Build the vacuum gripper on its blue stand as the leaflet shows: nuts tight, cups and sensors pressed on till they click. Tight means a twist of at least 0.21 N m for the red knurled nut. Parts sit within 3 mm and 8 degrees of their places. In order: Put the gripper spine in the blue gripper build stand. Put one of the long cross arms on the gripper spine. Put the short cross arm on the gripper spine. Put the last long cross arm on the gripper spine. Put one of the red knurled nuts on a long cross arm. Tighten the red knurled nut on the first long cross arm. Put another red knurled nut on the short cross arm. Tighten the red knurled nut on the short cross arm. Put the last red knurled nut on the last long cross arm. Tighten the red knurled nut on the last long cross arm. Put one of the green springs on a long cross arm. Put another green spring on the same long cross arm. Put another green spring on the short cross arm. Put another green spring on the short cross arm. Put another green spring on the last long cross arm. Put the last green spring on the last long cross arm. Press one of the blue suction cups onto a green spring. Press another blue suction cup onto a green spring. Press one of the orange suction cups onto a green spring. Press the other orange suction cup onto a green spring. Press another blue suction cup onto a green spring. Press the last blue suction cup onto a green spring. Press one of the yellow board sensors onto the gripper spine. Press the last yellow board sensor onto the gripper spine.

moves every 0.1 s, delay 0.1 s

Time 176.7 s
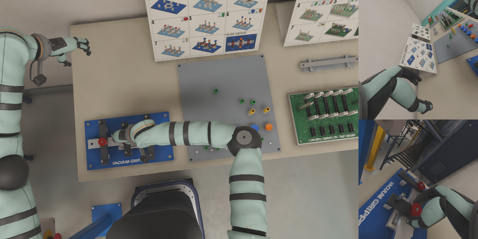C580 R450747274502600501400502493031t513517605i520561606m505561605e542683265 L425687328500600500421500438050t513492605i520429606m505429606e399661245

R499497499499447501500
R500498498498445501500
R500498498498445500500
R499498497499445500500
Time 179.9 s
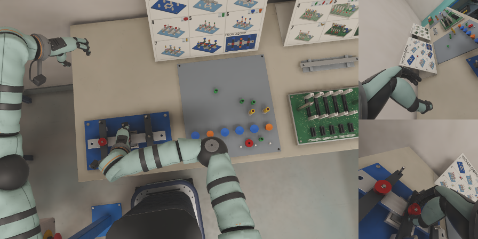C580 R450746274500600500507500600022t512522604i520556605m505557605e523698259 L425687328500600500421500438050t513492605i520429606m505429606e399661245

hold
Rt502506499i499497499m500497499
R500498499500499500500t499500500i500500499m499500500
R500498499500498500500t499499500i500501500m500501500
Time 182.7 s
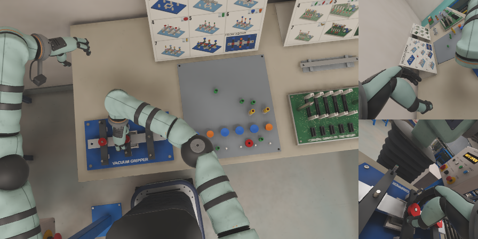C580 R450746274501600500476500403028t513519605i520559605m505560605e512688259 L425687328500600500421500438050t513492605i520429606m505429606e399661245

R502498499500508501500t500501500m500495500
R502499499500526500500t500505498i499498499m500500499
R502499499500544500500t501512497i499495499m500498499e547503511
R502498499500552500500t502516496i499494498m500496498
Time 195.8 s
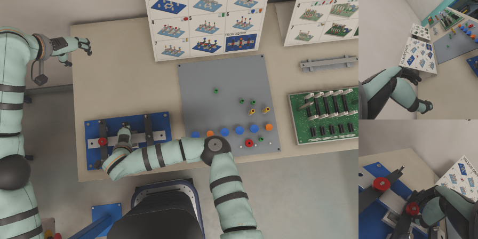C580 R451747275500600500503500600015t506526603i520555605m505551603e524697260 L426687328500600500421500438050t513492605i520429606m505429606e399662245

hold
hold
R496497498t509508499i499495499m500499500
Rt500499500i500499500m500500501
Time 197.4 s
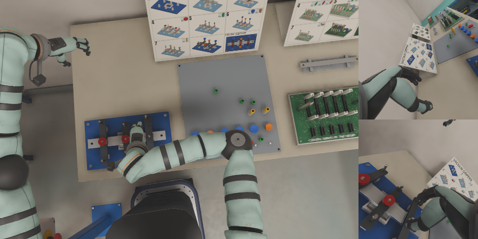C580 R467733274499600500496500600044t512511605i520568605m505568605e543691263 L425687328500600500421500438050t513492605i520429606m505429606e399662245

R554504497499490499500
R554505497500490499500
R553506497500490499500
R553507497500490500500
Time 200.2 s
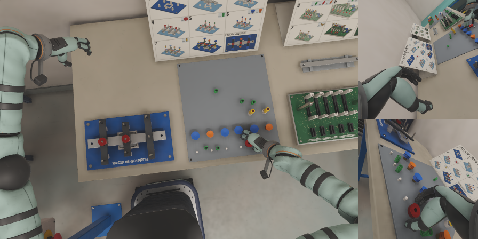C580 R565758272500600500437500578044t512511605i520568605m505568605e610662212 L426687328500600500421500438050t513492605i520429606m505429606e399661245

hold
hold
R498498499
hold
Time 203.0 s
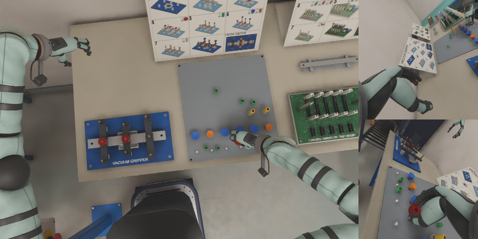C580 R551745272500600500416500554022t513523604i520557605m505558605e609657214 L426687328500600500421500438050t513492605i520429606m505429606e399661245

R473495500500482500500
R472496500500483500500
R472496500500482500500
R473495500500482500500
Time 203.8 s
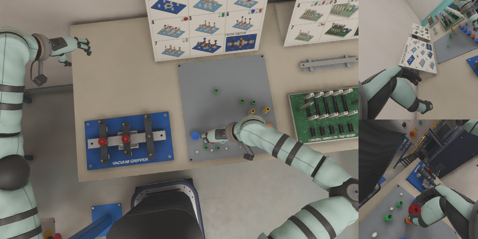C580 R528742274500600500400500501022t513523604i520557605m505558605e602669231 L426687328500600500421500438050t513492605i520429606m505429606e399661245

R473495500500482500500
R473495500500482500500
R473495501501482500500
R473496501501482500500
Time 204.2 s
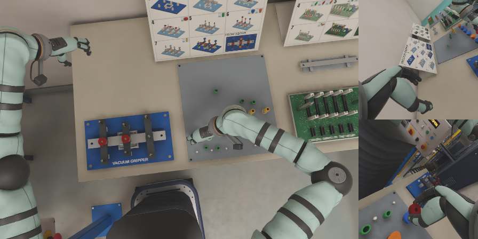C580 R514741274500600500405500469022t513523604i520557605m505558605e592675243 L426687328500600500421500438050t513492605i520429606m505429606e399661245

R473496500500482500500e473506524
R473495500500482500500
R473495500500483500500
R473496500500483500500
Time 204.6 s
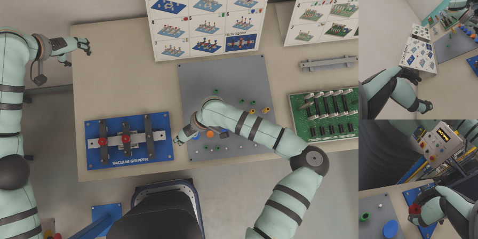C580 R502740275500600499417500444022t513523604i520557605m505558605e579678253 L426687328500600500421500438050t513492605i520429606m505429606e399662245

R473496500501482500500
R474495500501482500500
R474495500500482500500
R473496500500482500500
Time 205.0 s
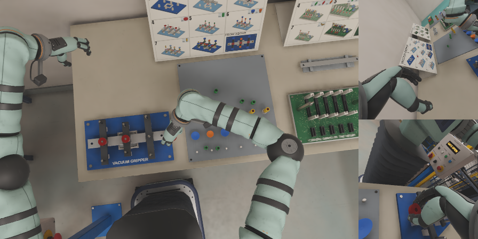C580 R490738276500600500436500423022t513523604i520557605m505558605e565680261 L426687328500600500421500438050t513492605i520429606m505429606e399662245

R473497500501483500500
R474498500501483500500
R474498500501482500500
R475499500500483500500
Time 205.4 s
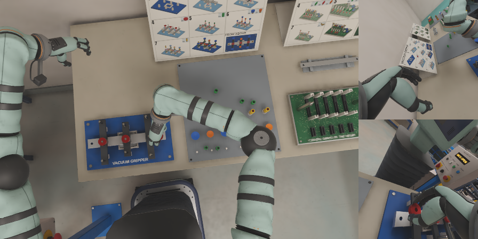C580 R480738276500600500456500410022t513523604i520557605m505558605e552681264 L425687328500600500421500438050t513492605i520429606m505429606e399662245

R478500500500485500500
R484504499501489500500
R491508499501494500500
R497505499501497500500
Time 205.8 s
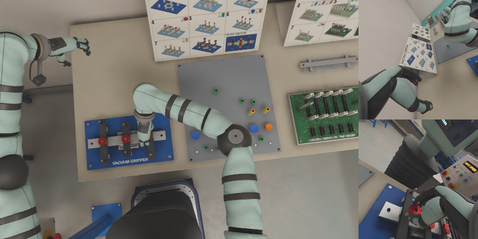C580 R471740277500600500476500403022t513523604i520557605m505558605e536682265 L425687328500600500421500438050t513492605i520429606m505429606e399662245

hold
hold
hold
hold
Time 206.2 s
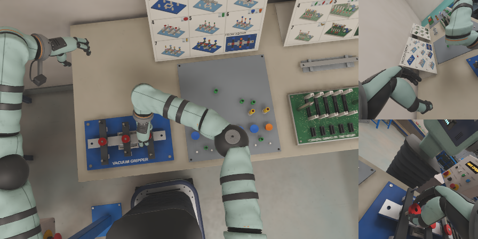C580 R471741277500600500477500403022t513523604i520557605m505558605e534683265 L425687328500600500421500438050t513492605i520429606m505429606e399662245

hold
hold
R502499499
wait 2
R500498499
hold
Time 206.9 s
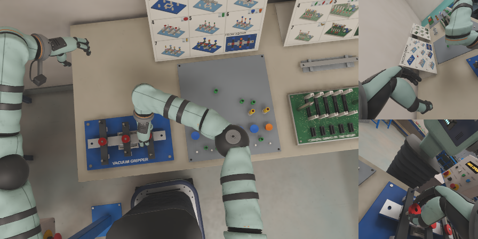C580 R471741277500600500477500403022t513523604i520557605m505558605e535683265 L425687328500600500421500438050t513492605i520429606m505429606e399662245

R501499499
R501501499499500501500
R501503499
R501504499
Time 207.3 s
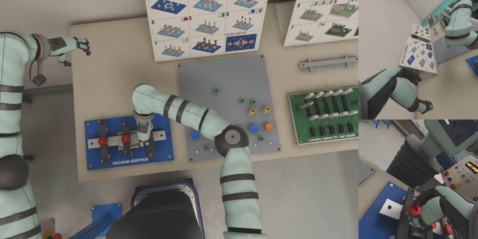C580 R471742277500600499477499403022t513523604i520557605m505558605e535684265 L425687328500600500421500438050t513492605i520429606m505429606e399662245

R501504499
R501504499
R501503499
R501502499
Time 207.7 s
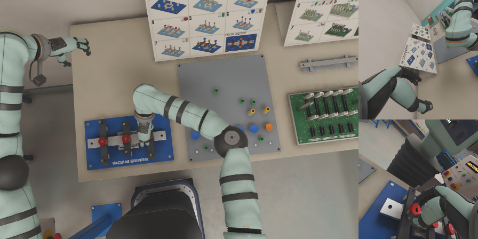C580 R471743277500600499477499403022t513523604i520557604m505558605e534684265 L425687328500600500421500438050t513492605i520429606m505429606e399662245

hold
hold
hold
R500498499t500514496
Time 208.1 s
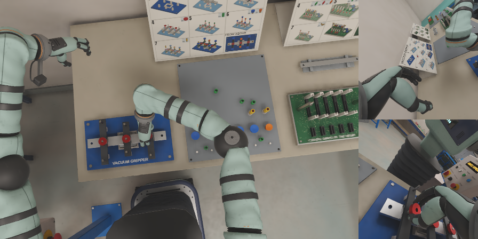C580 R471743277500600499477499403022t513523604i520557604m505558605e534685265 L425687328500600500421500438050t513492605i520429606m505429606e399662245

R500495498
R500493498501500499500e498493501
R500493499
R500495499500500500500
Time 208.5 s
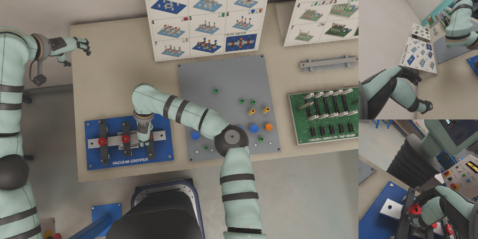C580 R471741277501600500477500403022t512523604i520557605m505558605e534682265 L425687328500600500421500438050t513492605i520429606m505429606e399661245

hold
hold
R502500499
R502501499500500501500
R501503498
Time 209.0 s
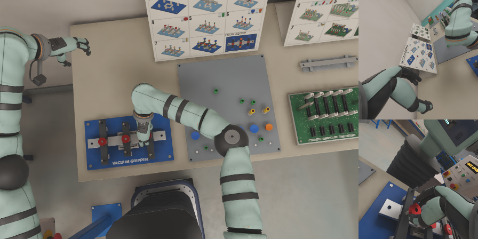C580 R471741277500600500477500403022t512523604i520557605m505558605e534682265 L425687328500600500421500438050t513492605i520429606m505429606e399661245

R501505498
R501504499
R501504499
hold
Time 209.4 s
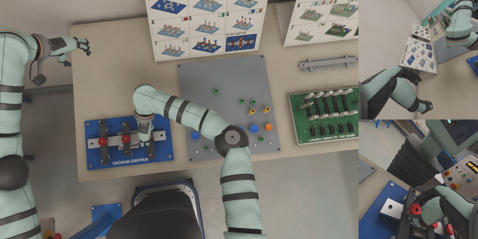C580 R471743277499600500477500403022t512523604i520557605m505558605e535683265 L425687328500600500421500438050t513492605i520429606m505429606e399661245

hold
hold
hold
R500498499
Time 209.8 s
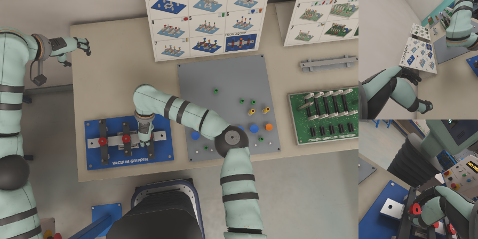C580 R471743277500600500477500403022t512523604i520557604m505558605e535684265 L425687328500600500421500438050t513492605i520429606m505429606e399661245

R500495499
R500494499500500499500
R500493499
hold
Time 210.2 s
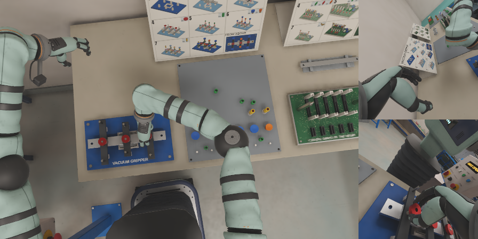C580 R471742277500600500477500403022t512523604i520557605m505558605e534683265 L425687328500600500421500438050t513492605i520429606m505429606e399661245

hold
hold
R502499499501500503500t502513496i498495499
R503501499502500506500
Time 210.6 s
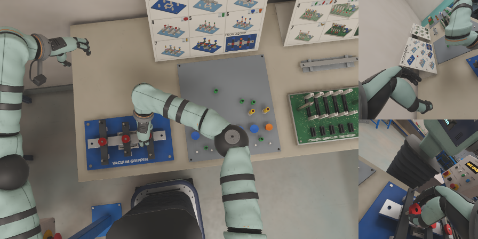C580 R471741277500600500477500403022t512523604i520557605m505558605e534682265 L425687328500600500421500438050t513492605i520429606m505429606e399661245

R503502499
R502501499
R501502498500503501500
R500502498500506500500
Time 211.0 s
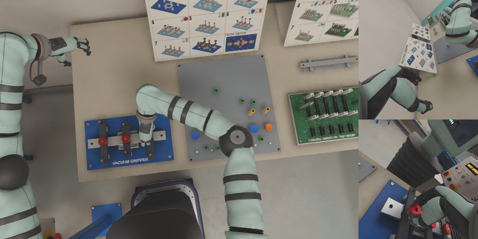C580 R472742277495600502477500403022t513523604i519558605m505558605e538684265 L425687328500600500421500438050t513492605i520429606m505429606e399661245

R501500499500508500500
R502499500500510500500
R502499499500511500500
R501499498500511500500
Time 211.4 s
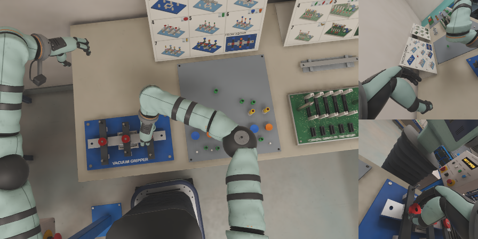C580 R472743277495600502463500407022t513524604i519558605m505558605e542685264 L425687328500600500421500438050t513492605i520429606m505429606e399661245

R500498497500511501500
R500498497500511501500
R500499498500511500500e507498500
R499499499500512500500
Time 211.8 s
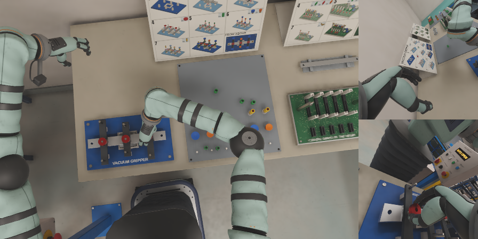C580 R472743277495600503450500414022t513523604i519558605m505558605e546686264 L425687328500600500421500438050t513492605i520429606m505429606e399661245

R499498499500512500500t499513496i500494499
R500499499499511500500
R500499500499511500500
R501499500500511501500
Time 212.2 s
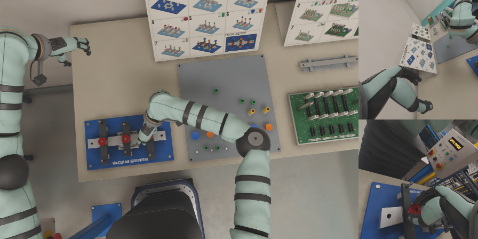C580 R471743277496600503435500424022t513523604i520557605m505558605e550685264 L425687328500600500421500438050t513492605i520429606m505429606e399662245

R501499499501511501500
R501499498500510500500
R500500498500508500500
R500500499500505500500
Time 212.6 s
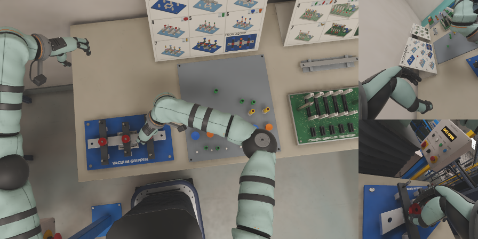C580 R472743277496600504423500436022t512523604i520557605m505558605e554685263 L425687328500600500421500438050t513492605i520429606m505429606e399662245

hold
hold
R499502499498501498500
R498504500496503497500
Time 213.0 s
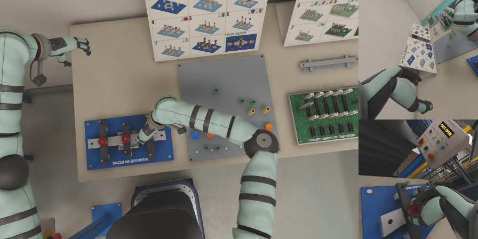C580 R472744277497600503420500440022t512523604i520557605m505558605e554685263 L425687328500600500421500438050t513492605i520429606m505429606e399662245

R498502500497504498500
R499499499499507499500
R499499499500523499500
R499500500501539500500e521485498
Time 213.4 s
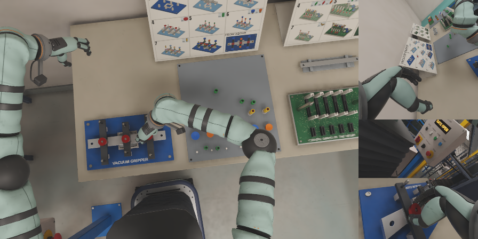C580 R471745277500600500413500450022t512523604i520557605m506558605e556684262 L426687328500600500421500438050t513492605i520429606m505429606e399661245

R500500500501545500500
R500499500500545500500e510479500
R499500499500543500500e508500497
R499500499500543501500e507522494
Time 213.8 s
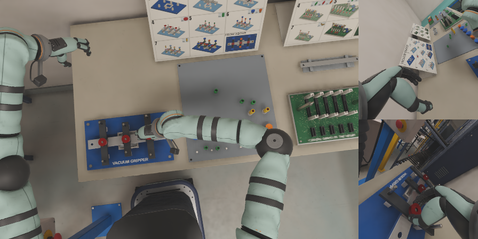C580 R471745277501600500401501514022t512523604i520557605m506558605e562677262 L425687328500600500421500438050t513492605i520429606m505429606e399661245

R500499499500546501500
R500499500501548500500t502514497i499496499
R500499500501548500500
R500499500501549500500
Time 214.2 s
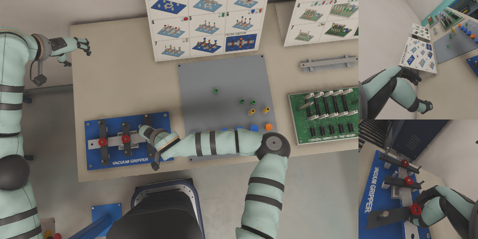C580 R471745277500600499434501575022t512523604i520557605m506558605e559688261 L425687328500600500421500438050t513492605i520429606m505429606e399661245

R500499500501549499500
R500499500501548499500
R500499500501535499500
R501499499501515499500
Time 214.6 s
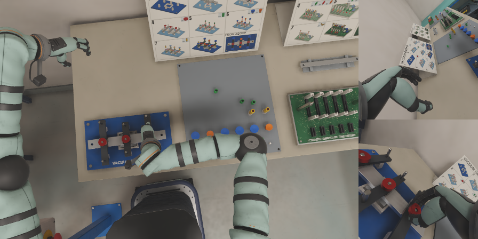C580 R471745277499600500500500600022t512523604i520557605m505558605e545694262 L425687328500600500421500438050t513492605i520429606m505429606e399661245

R501499499500504499500t502513496i499496499m500494498
hold
Rt502512497i499497499
R501499499500499499500t501506499i500498500m500497499
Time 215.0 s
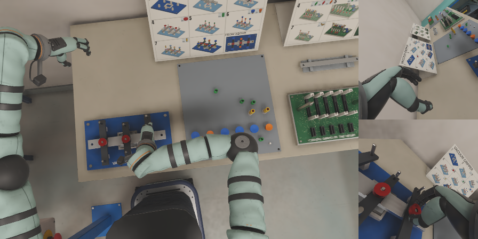C580 R471745277499600500507500600022t512523604i520557605m506558605e544694262 L425687328500600500421500438050t513492605i520429606m505429606e399661245

R501498499500498499500t499500500i500499500m499500500
R501498499500497500500t499499500i500501500m500501500
R501499499500496500500t499499500i500502500m500502500
R501499499500483500500t500498500i500503500m500502500e514496500
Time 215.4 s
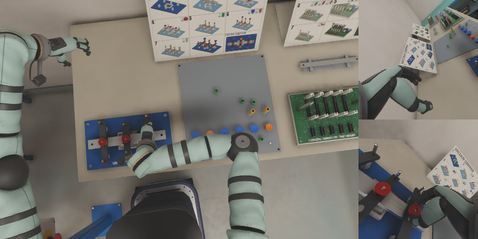C580 R471745277500600500504500600025t512521605i520557605m505559605e544694262 L425687328500600500421500438050t513492605i520429606m505429606e399662245

R501499499500462500500t500498500i500503500m500503500
R501498499500449500500t500498500i500501500m500501500
R502498499500446501500t499498500
R502499499499446501500t500498500e529478497
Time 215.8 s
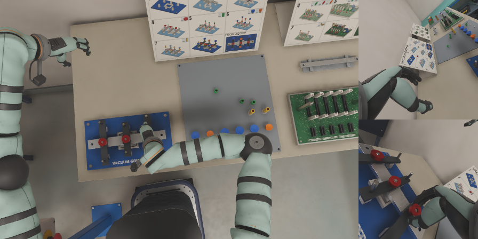C580 R471745277501600500456501590030t512519605i520560605m505561605e555691261 L425687328500600500421500438050t513492605i520429606m505429606e399662245

R501499499499446501500
R500498499499449501500t501500500i500501500e503465506
R500497501500454501500
R499496502500456501500e492498503
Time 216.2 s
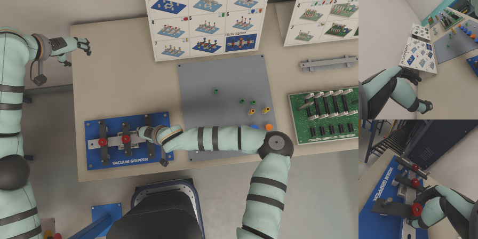C580 R472746277502600500402502522031t512517605i520561605m505561605e562677262 L426687328500600500421500438050t513492605i520429606m505429606e399662245

R499497501499453501500
R500498499499448501500
R500498498499445501500
R499498498499445500500
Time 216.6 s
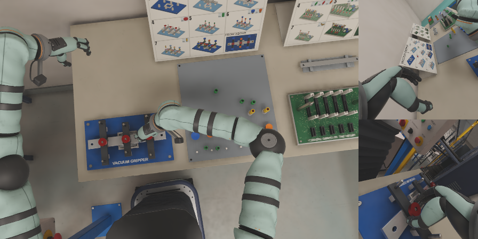C580 R471745277501600501409501458031t513517605i520561605m505561605e556683263 L425687328500600500421500438050t513492605i520429606m505429606e399661245

R499498498499446500500
R499498498500449500500
R499498498501469499500
R500498499501489499500
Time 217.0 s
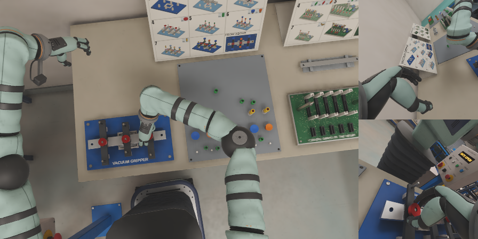C580 R471745277499600500473499404031t513517605i520561605m505561605e535685265 L425687328500600500421500438050t513492605i520429606m505429606e399661245

R501498499500498499500
hold
hold
R501499499501501500500t500503500i500497500m500497500
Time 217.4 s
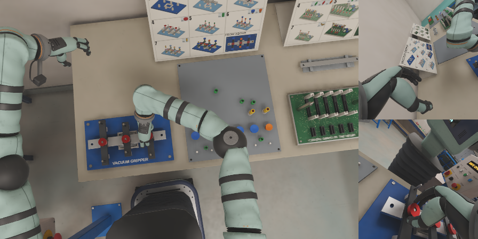C580 R471745277500600500478500403031t513517605i520561605m505561605e534685265 L425687328500600500421500438050t513492605i520429606m505429606e399661245

R501499498501502499500t500506500i500495500m500495500e500497501
R501499498500504499500i500495500
R501499499500508500500i500499500m500499500
R501499499500526500500t501509498i500497499m500498499
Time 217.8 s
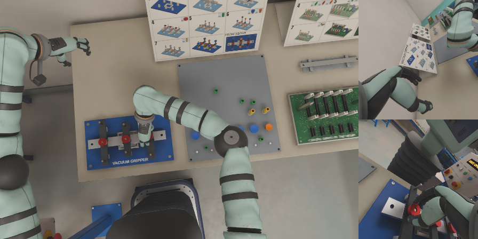C580 R471745277501600500474500403025t512520605i520558605m505557605e535684265 L425687328500600500421500438050t513492605i520429606m505429606e399662245

R501499498500545500500t502514496i499494498m500495498
R502499498500552501500t503514496m500495498e545497496
R502498499501554501500t503514496i499492498m500493498
R501499499501555500500
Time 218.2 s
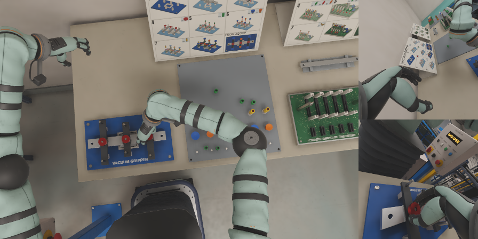C580 R471746277501600500426501433021t511523604i520557605m505556605e550684264 L425687328500600500421500438050t513492605i520429606m505429606e399662245

R501499499501554501500i499491498
R501498498500549502500
R500499497499543502500e510503496
R499499497500543501500e510534491
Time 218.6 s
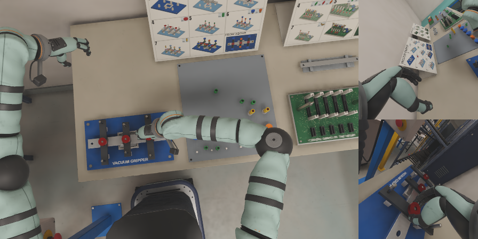C580 R472746277502600500400501508021t512523604i521557605m506556605e561675263 L425687328500600500421500438050t513492605i520429606m505429606e399661245

R500498498501549500500t504512497i498494499m499496499
R499498499501555501500t505512497
R498498499502556501500t504511498
R498498499502555500500m500497499
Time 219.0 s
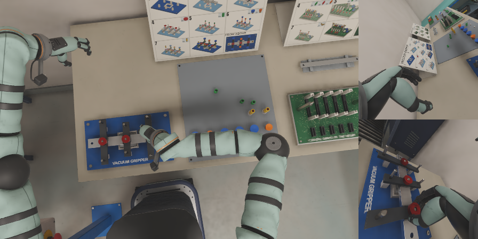C580 R472746277500600499440501580021t512522604i520557605m505555605e558690260 L426687328500600500421500438050t513492605i520429606m505429606e399661245

R498498500501555499500t503510498
R498498500501544499500t503509498i500495499m500498499
R498498499502521499500t503508498i500496499m500499499
Rt503508498i500497499
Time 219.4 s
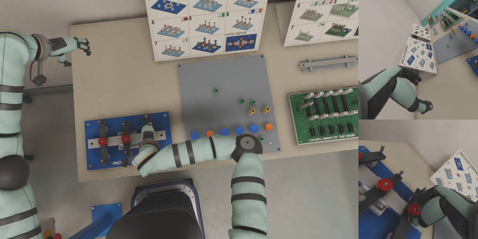C580 R471746277500600499502501600022t512522605i520557605m505555605e546696261 L425687328500600500421500438050t513492605i520429606m505429606e399661245

R500498499501501500500t504507499
Rt504509498i499496499
Rt504511497i499494498m500496499
Rt502506499i499497500m500498500
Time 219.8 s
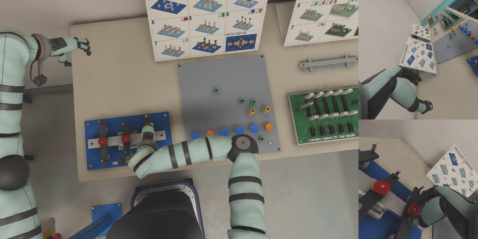C580 R472746277500600500507500600022t512522605i520557605m505556605e544696261 L426687328500600500421500438050t513492605i520429606m505429606e399661245

R499498500500499500500t500501500i501500500m501500500
R499498500500497500500t500499500i500501500m500501500
R499498499500496499500t500498500i500502500m500502500
R500499499500486500500t501498500i500503500m500503500
